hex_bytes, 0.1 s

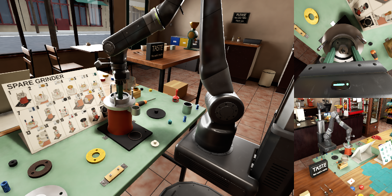R -113 315 685, 0 100 0, -28 0 96, 51. Base. Camera 515, 2 43 90, 100 -5 0

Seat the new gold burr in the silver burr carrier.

8087F475A800800800887800800800
